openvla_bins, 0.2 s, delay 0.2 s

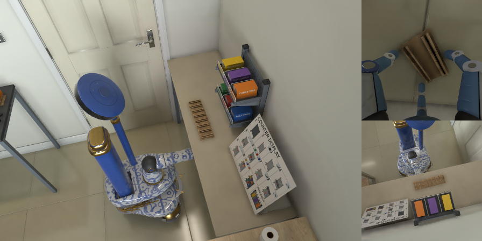R 296 392 2448, 8 61 79, 16 -79 59, 104, tips 0 -60 147, 52 30 147, -52 30 147. Base. Camera 2217, -8 -61 -79

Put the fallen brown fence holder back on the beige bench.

128 128 128 128 128 128 184 128 130 128 127 127 128 129 128 128 128 128 128
